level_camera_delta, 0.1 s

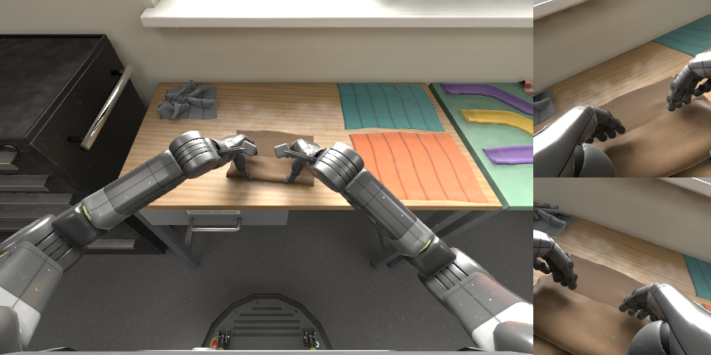R 62 517 383, -33 94 10, 11 -7 99, 71, tips 15 7 126, 21 91 126, 4 95 125, -13 96 121, -27 95 107. L -45 518 394, 35 94 3, -11 7 -99, 71, tips 15 -7 126, 21 -91 126, 4 -94 125, -12 -96 121, -28 -97 106. Base. Head 0 52. Camera 1339, 0 83 56, 100 0 0

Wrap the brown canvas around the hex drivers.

R500505500500501500511t499491499i500504499m500501500r500500500l500501500 L500506500500501500511t499509499i500496499m500499500r500500500l500500500 B500500500 E499500
